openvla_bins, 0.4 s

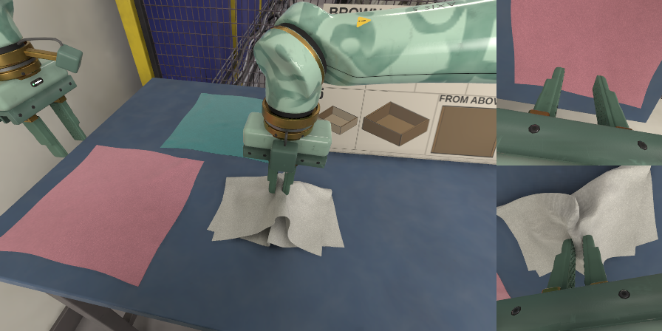R 52 33 402, 0 71 71, 98 14 -14, 11. L -308 -41 417, 8 72 69, -21 69 -69, 35. Base. Head 12 44. Camera 374, 0 -72 -70

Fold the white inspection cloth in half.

128 128 128 128 128 128 19 128 128 128 128 128 128 81 128 128 128 128 128
